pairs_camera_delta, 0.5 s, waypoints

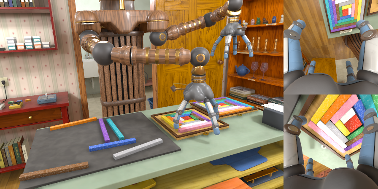R 248 118 897, 4 96 27, 93 -14 33, 189, tips 0 -105 179, 127 0 172, 0 103 179, -127 0 171. L 538 -244 1213, 4 96 27, -59 24 -77, 195, tips 0 110 179, 110 0 179, 0 -110 179, -110 0 179. Camera 418, -4 -96 -27

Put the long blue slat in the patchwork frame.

R: position x=-61 y=-17 z=-25 rotation rx=+0.0 ry=+0.4 rz=+0.2 grip=+6 thumb thumb_x=+0 thumb_y=-2 thumb_z=+0 index index_x=+18 index_y=+0 index_z=-14 middle middle_x=+0 middle_y=+4 middle_z=+0 ring ring_x=-18 ring_y=+0 ring_z=-12 | L: position x=+0 y=+0 z=+0
